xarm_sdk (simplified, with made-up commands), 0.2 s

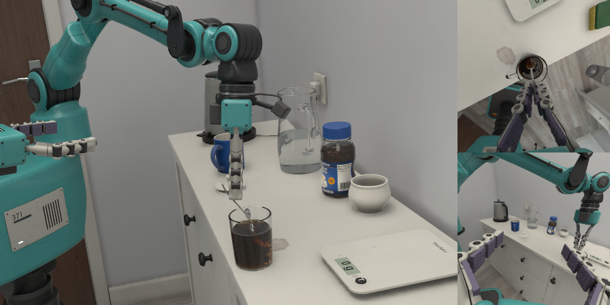R 457 -146 1064, 19 97 -13, 97 -20 -12, 116. L 707 -18 946, -2 -16 -99, 52 -85 13, 7. Camera 1246 -821 1307, -54 79 -29, 84 54 -9
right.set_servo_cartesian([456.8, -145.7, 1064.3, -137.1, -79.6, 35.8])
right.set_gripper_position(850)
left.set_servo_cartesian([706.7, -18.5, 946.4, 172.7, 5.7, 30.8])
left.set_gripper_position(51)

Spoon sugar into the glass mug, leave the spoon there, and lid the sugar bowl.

right.set_servo_cartesian([456.5, -145.7, 1064.4, -137.4, -79.7, 36.2])
left.set_servo_cartesian([718.1, -15.0, 928.5, 173.2, 9.8, 31.4])
left.set_gripper_position(1)
